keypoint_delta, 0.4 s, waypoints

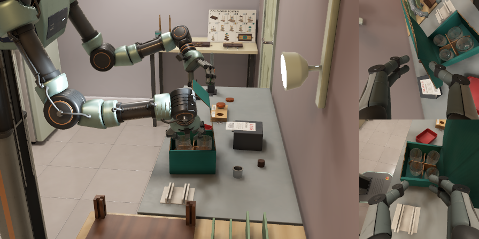R 16 553 1151, 4 72 69, 99 -14 8, 41, tips 0 -30 146, 12 28 146, -12 28 147. L 84 459 1370, 34 61 -72, -60 73 33, 40, tips 0 29 145, 12 -27 146, -12 -28 146. Base. Camera 1521, 0 40 92, 100 1 0

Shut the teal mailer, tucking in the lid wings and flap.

R530449453522507495513507485t500500500i500500500m500500500 L533512544437509504486555529t500500500i500500500m500500500 B499500500
